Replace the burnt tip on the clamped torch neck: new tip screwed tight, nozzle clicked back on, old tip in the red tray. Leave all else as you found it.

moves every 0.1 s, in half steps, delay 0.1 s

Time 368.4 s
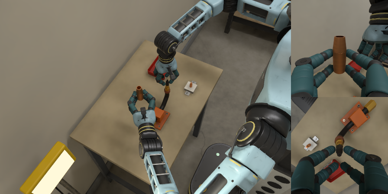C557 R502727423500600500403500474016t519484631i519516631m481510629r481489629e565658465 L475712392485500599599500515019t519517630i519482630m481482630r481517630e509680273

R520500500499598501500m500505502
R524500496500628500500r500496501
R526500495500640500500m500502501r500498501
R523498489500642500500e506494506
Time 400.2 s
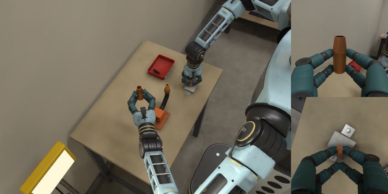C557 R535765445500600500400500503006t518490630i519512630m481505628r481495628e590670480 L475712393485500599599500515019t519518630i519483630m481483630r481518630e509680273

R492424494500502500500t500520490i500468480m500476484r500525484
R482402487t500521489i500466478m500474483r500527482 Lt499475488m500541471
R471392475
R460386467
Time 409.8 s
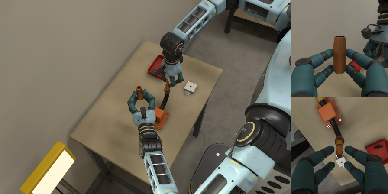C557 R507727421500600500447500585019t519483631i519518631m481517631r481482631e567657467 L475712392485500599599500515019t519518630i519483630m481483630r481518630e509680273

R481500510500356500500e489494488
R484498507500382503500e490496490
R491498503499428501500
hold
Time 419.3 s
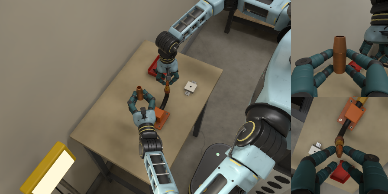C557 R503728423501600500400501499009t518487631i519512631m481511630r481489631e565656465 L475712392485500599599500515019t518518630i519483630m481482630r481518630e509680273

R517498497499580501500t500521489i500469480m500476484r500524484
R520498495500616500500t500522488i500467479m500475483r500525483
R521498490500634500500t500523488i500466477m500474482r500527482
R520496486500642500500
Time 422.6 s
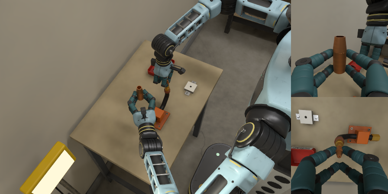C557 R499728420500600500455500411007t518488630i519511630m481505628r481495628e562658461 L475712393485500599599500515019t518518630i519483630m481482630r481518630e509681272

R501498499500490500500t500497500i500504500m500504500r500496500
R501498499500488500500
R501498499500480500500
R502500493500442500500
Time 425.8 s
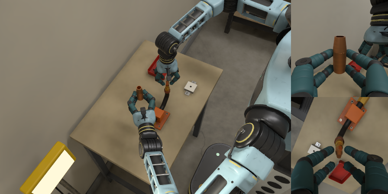C557 R503728423500600500400500495019t518482631i519517631m481517631r481483631e565658465 L475712392485500599599500515019t518518630i519483630m481482630r481518630e509681272

R504498501499502501500t500504500i500496500m500496500r500504500
R504498501500504500500
R504498501500506500500m500496500r500504500
R504500501500508500500t500504500i500496500m500496500r500505500
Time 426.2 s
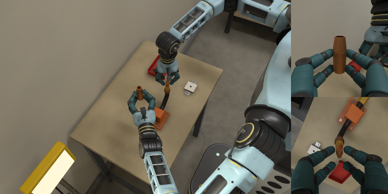C557 R503728423500600500400500496014t518485631i519515631m481515631r481485631e566658465 L475712392485500599599500515019t518518630i519483630m481482630r481518630e509681272

R504500501500512500500t500504500i500496500m500496500
R506500500500522500500t501500500i500499500m500499500r500501500e499496499
R513498499500558500500t500510495i500484492m500485492r500515492
R518500496500598500500t500520489i500470481m500471482r500529482
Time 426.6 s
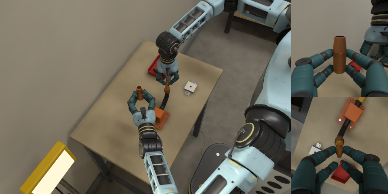C557 R503728423500600500400500503010t518487631i519513631m481511631r481489631e566658465 L475712392485500599599500515019t518518630i519483630m481482630r481518630e509681272

R523500492499628501500t500524486i500465476m500467477r500533477
R523498489499640501500i500465476
R520498483499644501500t500525486i500463474m500470477r500530477e500494503
R516498482499644499500i500462473m500469477r500531476
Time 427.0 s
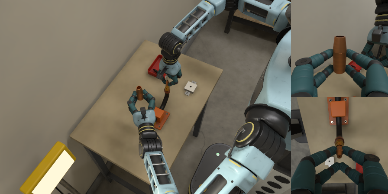C557 R506728422500600500423500564006t518489629i519511630m481505628r481495628e567658467 L475712393485500599599500515019t518518630i519483630m481482630r481518630e509681273

R512496478499644499500t500525485i500462472m500469476
R506496477499644499500
R502498476500644500500
R498498477500642500500
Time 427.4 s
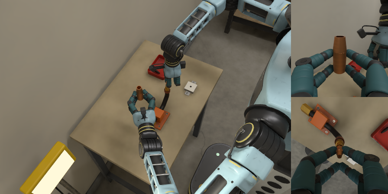C557 R508728419500600500498500600006t518489629i519511630m481505628r481495628e566657466 L475712393485500599599500515019t518518630i519483630m481482630r481518630e509681272

R493498479499642501500
R490496481499642501500
R486496486499644501500
R483498488500644500500
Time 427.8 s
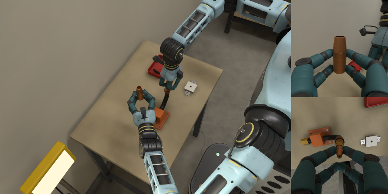C557 R506728415500600500574500568006t518489629i519511630m481505628r481495628e564658464 L475712393485500599599500515019t518518630i519483630m481482630r481518630e509681272

R482498493500644500500
R480498497500644500500
R480496502500644500500
R481496507500644500500
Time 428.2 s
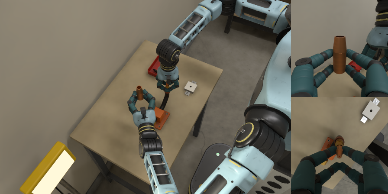C557 R503728414500600500599500488006t519489629i519511630m481505628r481495628e562659461 L475712393485500599599500515019t518518630i519483630m481482630r481518630e509681272

R484496512501644501500e493494493
R487496515501644501500
R491496517501642501500
R495496521500642500500
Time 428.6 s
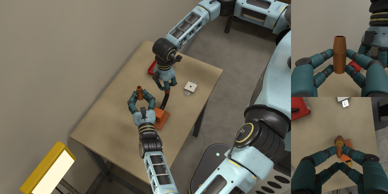C557 R500728416500600500556500417006t519489629i519511630m481505628r481495628e561658460 L475712393485500599599500515019t518518630i519483630m481482630r481518630e509682272

R501496521500644500500
R504498521500636500500
R505496514500596500500
R504496507500552500500
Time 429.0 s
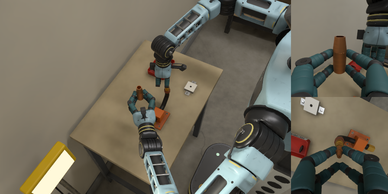C557 R499728419500600500485500401006t518489629i519511630m481505628r481495628e562658461 L475712393485500599599500515019t518518630i519483630m481482630r481518630e509682272

hold
hold
hold
hold
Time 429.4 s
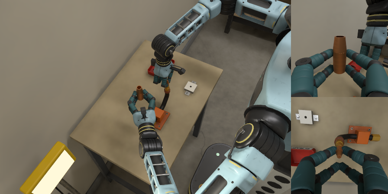C557 R499728420500600500454500411006t518489629i519511630m481505628r481495628e562658462 L475712393485500599599500515019t518518630i519483630m481482630r481518630e509682272

R501496499500496500500t500513494i500479489m500483490r500517490
R501496499500494500500t500500499i500499500m500499500r500499500
R501496499500492500500t500498500i500502500m500502500r500498500
R501498499500490500500t500497500i500503500m500503500r500497500
R501498499500488500500
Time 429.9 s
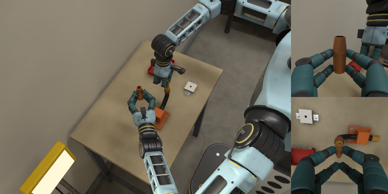C557 R499728420500600500456500410010t519486630i519512630m481506628r481493629e562658461 L475712393485500599599500515019t518518630i519483630m481482630r481518630e509682272

R501498499500478500500
R502498493500442500500i500501500
R500500486500402500500
R503500480500372500500t500501500i500501500m500504501r500496501
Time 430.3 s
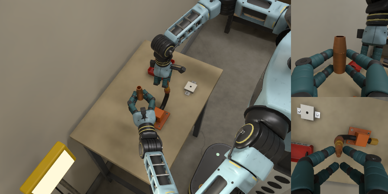C557 R499728420500600500471500404013t519485630i519514630m481508628r481491628e562658461 L475712392485500599599500515019t518518630i519483630m481482630r481518630e509682272

R506500477499360501500t500500501i500502500m500505501r500495501
R512500478499358501500
R516500482500358503500m500503501r500497501
R520498486501358501500t500499500m500503501r500498501
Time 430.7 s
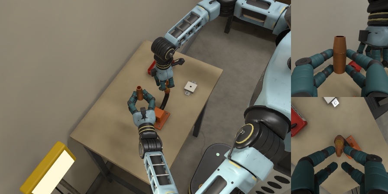C557 R499728416500600500547500412015t519485630i519515630m481512629r481488629e561659460 L475712392485500599599500515019t518518630i519483630m481482630r481518630e509682272

R523498489501356501500i500501500m500503501r500497501
R524498493500356500500t500498500i500501500m500504501r500497501
R526500498500356500500i500501501m500503501r500497501
R527500502500356500500i500501501
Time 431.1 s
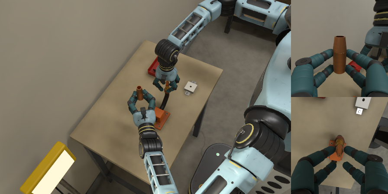C557 R502728414499600500597501478017t519484631i519516630m481515630r481485630e562659461 L475712392485500599599500515019t518518630i519483630m481482630r481518630e509682272

R525498506500356500500m500502501r500498501
R522498512500358500500
R521498516500358500500e512492516
R517500520500358500500
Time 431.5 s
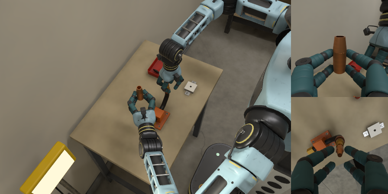C557 R506728414500600500581500559019t519483631i519517631m481517631r481483631e564659463 L475712392485500599599500515019t518518630i519483630m481482630r481518630e509682272

R512500521500356500500
R507498524500356500500
R502498523500356500500
R497498523500356500500 Lt501474487i499540474m499540472r499459471
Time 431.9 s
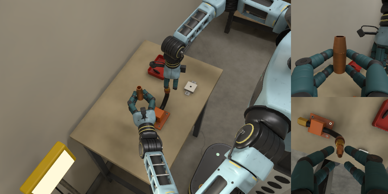C557 R508728417500600500519500598019t519483631i519517631m481517631r481483631e566658466 L475712392485500599599500515019t518518630i519483630m481482630r481518630e509682272

R493500521500356500500
R490500518499356501500
R487500515499358501500
R483498511500358503500
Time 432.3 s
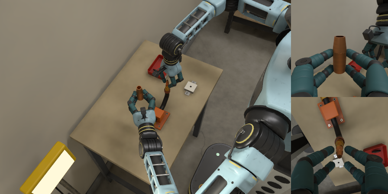C557 R507728421501600500430501572019t519483631i519517631m481518631r481483631e567659467 L475712392485500599599500515019t519518630i519482630m481482630r481518630e509682272

R483498508501364501500
R489498503501404501500
R496500501500448500500
hold
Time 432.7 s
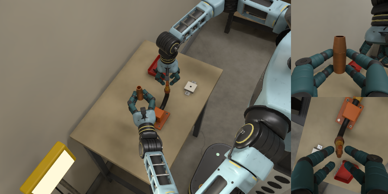C557 R504728423500600500400500508019t519483631i519517631m481518631r481483631e566659466 L475712393485500599599500515019t519518630i519482630m481482630r481518630e509682272

hold
hold
hold
R503498500500504500500t500504500i500495500m500495500r500505500
R503498500500506500500
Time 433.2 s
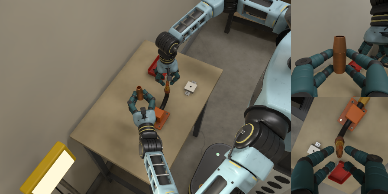C557 R503728423500600500400500494019t519483631i519517631m481518631r481483631e566660465 L475712393485500599599500515019t519518630i519482630m481482630r481518630e509682272

R504498501500508500500i500495500r500505500
R504498501500508500500t500504500i500495500m500495500r500505500
R506498500500512500500t500501500i500498499m500499499r500502499
R506498500500522500500t500511495i500482491m500483492r500517491e500492500
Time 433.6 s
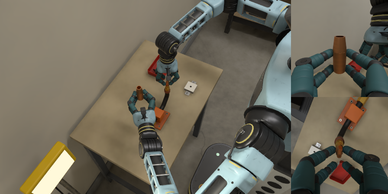C557 R503728423501600500400501498011t519486631i519513631m481513631r481488631e566659465 L475712392485500599599500515019t519518630i519482630m481482630r481518630e509682272

R513500499500560500500t500520489i500468480m500470481r500530481
R518500496500600500500t500524485i500463474m500467476r500533476
R523498492500632500500t500523487i500465476m500472480r500528480
R521498488500644500500t500523487i500464475m500471479r500529479
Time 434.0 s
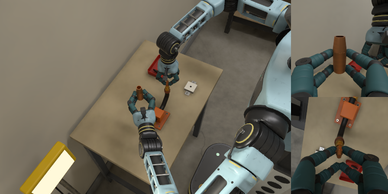C557 R505729423501600500404501529006t518489630i519511630m481505628r481495628e566659466 L475712393485500599599500515019t519518630i519482630m481482630r481518630e509681272

R520498483500646500500t500524486i500463473m500470477r500530477
R517498480500648500500i500462472
R512498478500648500500
R507498476500648500500e489496491
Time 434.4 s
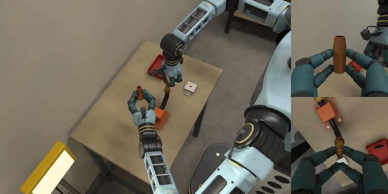C557 R507729421500600500449500586006t518489629i519511630m481505628r481496628e567659467 L475712393485500599599500515019t519518630i519482630m481482630r481518630e509681272

R502498476499648501500
R496498476499648501500
R490496479499648501500
R488496481497648500500
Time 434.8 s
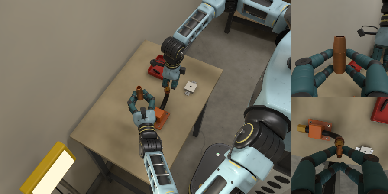C557 R507729416500600500545500589006t518489629i519511630m481505628r481496628e565658465 L475712393485500599599500515019t519518630i519482630m481482630r481518630e509682272

R483496486497648500500
R482498490500648500500
R480498494500648500500
R480498500500648500500
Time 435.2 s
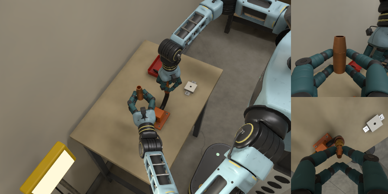C557 R504729414500600500597500522006t518489629i519511630m481505628r481496628e563659462 L475712393485500599599500515019t519518630i519482630m481482630r481518630e509682272

R480496505500646500500e492496489
R481496510500644500500
R486498511501634501500
R490498513501618501500
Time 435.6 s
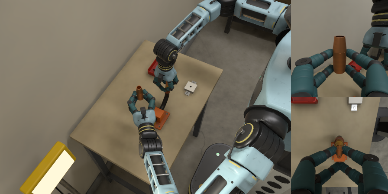C557 R501729415500600500580500440006t519489629i519511630m481505628r481496628e561659460 L475712393485500599599500515019t519518630i519482630m481482630r481518630e509682272

R494496511501598501500
R496496510500580500500
R497498508500560500500
R498498507499546501500
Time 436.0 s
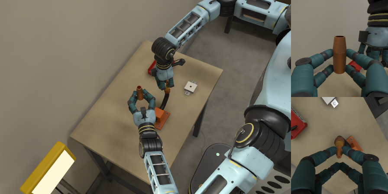C557 R499729417500600500529500404006t518489629i519511630m481505628r481496628e561659460 L475712393485500599599500515019t519518630i519482630m481482630r481518630e509682272

hold
R499498501501514501500
Rt502525485i499462471m500469476r500531476
hold
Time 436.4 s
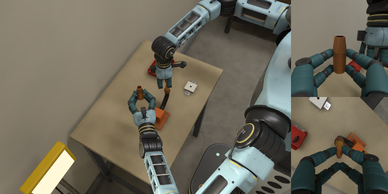C557 R499729418500600500510500401006t517488629i519511630m481505628r481496628e561659460 L475712393485500599599500515019t519518630i519482630m481482630r481518630e509682272

hold
R501500499500500500500t502526485i499461470m500468475r500532475
Ri499461470
Ri499461470
Ri499461470
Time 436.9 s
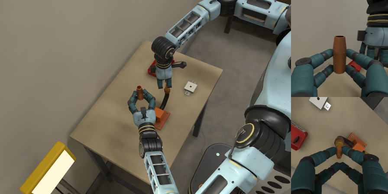C557 R499729418500600500510500400006t517488630i519511630m481505628r481496628e561659460 L475712393485500599599500515019t519518630i519482630m481482630r481518630e509682272

Rt501523488i499465476m500472480r500528480
R499498499500496500500t501510496i499484492m500487493r500513493
R499498499499492501500t500499500i500501500m500501500r500499500
R499498496499488501500t500497500i500503500m500504500r500496500
R500496497500486503500t500496500i500505500m500506500r500494500
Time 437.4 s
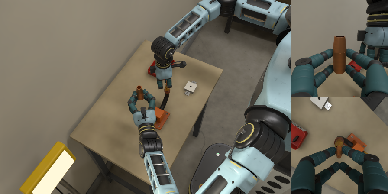C557 R499729418500600500513500401010t517486630i519512631m481507628r481494628e561659460 L475712393485500599599500515019t519518630i519482630m481482630r481518630e509682272

R501484499500488500500t501491500i500510500m500513501r500487501
R503466500t501490500i500510500m500513502r500486502
R507438504501496501500t501494501i500507500m500511502r500488502
R513416510501498504500m500507502r500492502
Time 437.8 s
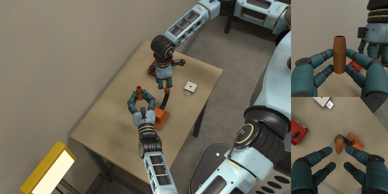C557 R499725417500600500519500402028t518477630i519521631m481518629r481482629e561658460 L475712392485500599599500515019t519518630i519482630m481482630r481518630e509682272

R536420535505500514500t501501501
R560438562508500526500r500498501
R583458583511500534500
R593470594511500537500
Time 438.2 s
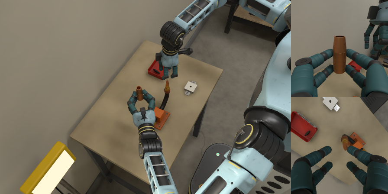C557 R504713424489599504519506402029t519477631i519523631m481523631r481477631e568651467 L475712392485500599599500515019t519518630i519482630m481482630r481518630e509682272

R596478594512500538500 L515498510
R593482591512500536500 L525498520
R579486574509500530500 L546496539
R561488555508500523500 L567494558
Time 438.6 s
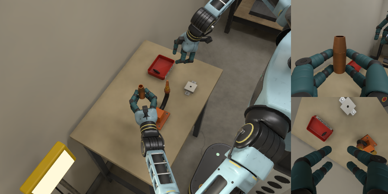C557 R520709440467594510516516403029t519477631i519523631m481523631r481477631e592649482 L478712395485500599599500515019t519518630i519482630m481482630r481518630e509683273

R538494533505500514500 L584494572
L593496579
L595498578
L589500572
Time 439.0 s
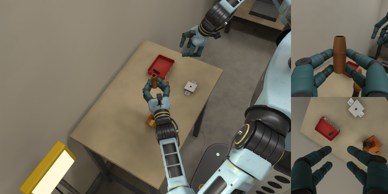C557 R525708446459590513515520403029t519477631i519523631m481523631r481477631e607651486 L492711407485500599599500515019t519518630i519482630m481482630r481518630e514696278

L570508555
L547518538
L527518519
L513512507
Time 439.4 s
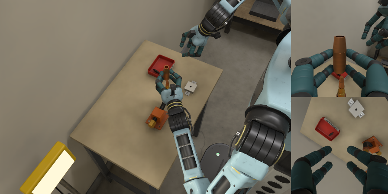C557 R526708446459590513515520403029t519477631i519523631m481523631r481477631e607651486 L503713417485500599599500515019t519518630i519482630m481482630r481518630e528714287

hold
hold
hold
hold
hold
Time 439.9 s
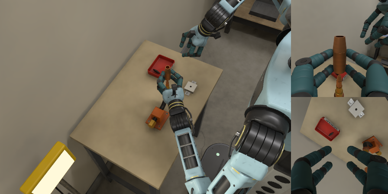C557 R525708446459591513515520403029t519477631i519523631m481523631r481477631e607651486 L504714417485500599599500515019t519518630i519482630m481482630r481518630e529715288

R501498499 L500498497
L499498496
hold
hold
hold
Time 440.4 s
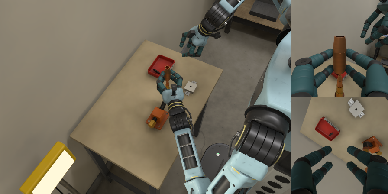C557 R525708446459591513515520403029t519477631i519523631m481523631r481477631e607651486 L503714417485500599599500515019t519518630i519482630m481482630r481518630e529714288

Re497490500 L501514499e493482501
L504530499e490480501
L503550500e483480503
L501564499e480490505
L503570497e479492510
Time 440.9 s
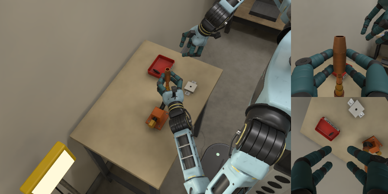C557 R525708446460591513515520403029t519477631i519523631m481523631r481477631e607650486 L503719417485500599599500515019t519518630i519482630m481482630r481518630e527712288

L503568497e480494511
L503558497e484496512
L501544499e488500511
L501532499e491500511
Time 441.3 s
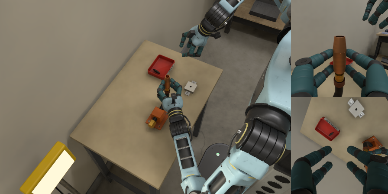C557 R525708446460591513515520403029t519477631i519523631m481523631r481477631e607650486 L504730417485499599599500515019t519518630i519482630m481482630r481518630e524711290

L501526499e494502508
L501526499e494500508
L501526499e496502507
Le497502506
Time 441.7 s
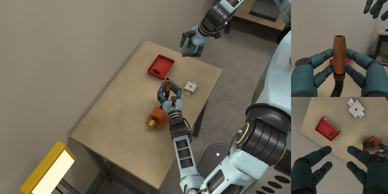C557 R526708446459590513515520403029t519477631i519523631m481523631r481477631e607650486 L504735417485499599599500515019t519518630i519482630m481483630r481518630e523711291

L501520499
Lt499474487i501540473m501540473r501459471
Lt499473485r500460473
hold
hold
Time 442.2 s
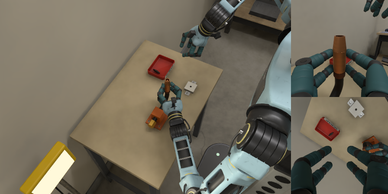C557 R526708445459590513515520403029t519477631i519523631m481523631r481477631e607650486 L504736417485499599599500515019t519518630i519482630m481482630r481518630e522711292

L501508499
L501502499
L500498497
L501494499
L501494499
